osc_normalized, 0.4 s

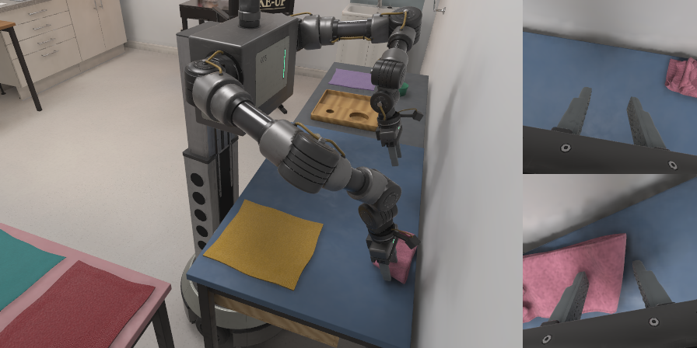R 629 -208 842, 33 9 -94, -1 -99 -10, 56. L 539 121 989, 38 1 -93, 5 -100 1, 46. Base. Camera 637 -1005 1668, -38 71 -59, 88 48 2

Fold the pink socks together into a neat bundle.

[0.000, 0.061, -0.010, 0.074, -0.007, 0.000, 0.59, 0.000, 0.000, 0.000, 0.000, 0.000, 0.000, 0.16, 0.000, 0.000, 0.000]
